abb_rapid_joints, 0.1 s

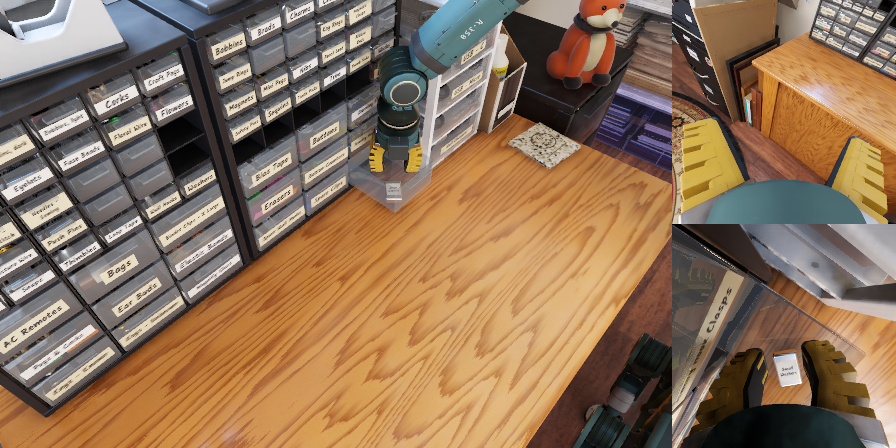R joints 94 40 27 88 134 -40 -85, 167 -735 67, -10 -9 -99, -66 75 0, 36. L joints -14 28 -16 131 105 42 21, 505 35 254, 44 -76 -48, -86 -52 3, 87. Torso joints 111. Camera 701 -328 658, -45 -48 -75, -70 71 -4
T_ROB_R: MoveAbsJ [94.3,39.7,26.6,87.6,134.0,-40.3,-85.2], vmax, fine, tool0;
T_ROB_R: g_MoveTo 36.2;
T_ROB_L: MoveAbsJ [-13.7,28.4,-16.1,131.1,105.2,41.8,21.0], vmax, fine, tool0;
T_ROB_L: g_MoveTo 87.0;
Set_torso [111.4];

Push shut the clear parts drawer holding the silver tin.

T_ROB_R: MoveAbsJ [92.5,35.0,24.5,92.0,131.4,-38.8,-82.7], vmax, fine, tool0;
T_ROB_R: g_MoveTo 34.8;
T_ROB_L: MoveAbsJ [-13.8,28.4,-16.0,131.0,105.1,41.7,21.1], vmax, fine, tool0;
